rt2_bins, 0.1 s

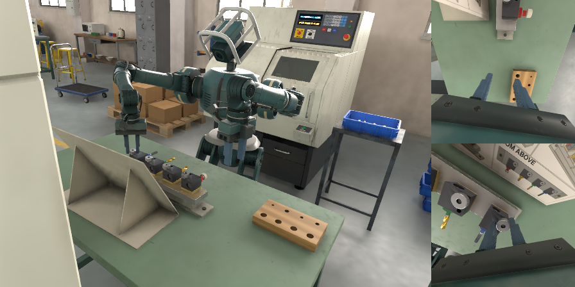R 517 -194 124, 0 0 -100, 58 -82 0, 26. L 602 253 245, 0 0 -100, -93 36 0, 46. Base. Camera 1327 496 631, -84 -36 -41, -41 91 6

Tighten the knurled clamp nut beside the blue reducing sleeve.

0 128 128 128 128 128 84 255 128 128 128 128 128 128 149 128 128 128
